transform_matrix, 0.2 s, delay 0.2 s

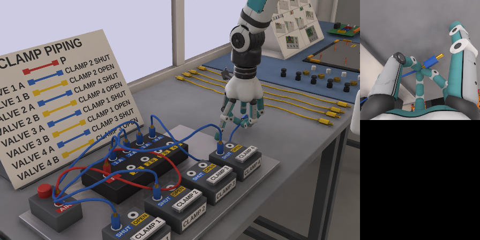R 524 -58 24, 0 -1 -100, -98 -19 0, 2, tips 0 -8 133, 90 -29 145, 5 8 133, -6 8 133, -94 -31 143. Base. Camera -2 843 558, 57 -69 -45, -77 -64 -1
matrix: 0.191 -0.982 0.003 0.524 -0.982 -0.191 -0.005 -0.058 0.006 -0.002 -1.000 0.024; gripper: 0.002; thumb: 0.000 -0.008 0.133; index: 0.090 -0.029 0.145; middle: 0.005 0.008 0.133; ring: -0.006 0.008 0.133; little: -0.094 -0.031 0.143
base: 0.000 0.000 0.000

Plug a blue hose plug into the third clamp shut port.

matrix: 0.191 -0.982 0.003 0.524 -0.982 -0.191 -0.005 -0.058 0.005 -0.002 -1.000 0.024; gripper: 0.000; thumb: 0.000 -0.003 0.129; middle: 0.003 0.004 0.130; ring: -0.003 0.003 0.129; little: -0.090 -0.029 0.145
